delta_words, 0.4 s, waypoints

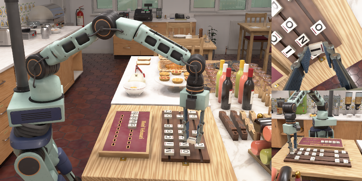R 210 554 1064, 0 100 -1, 89 -1 -46, 35. Base. Camera 629, 0 33 95, 100 1 0

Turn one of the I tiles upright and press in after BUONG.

R left 59 up 2 away 43 cw 45 close 9 B500500500
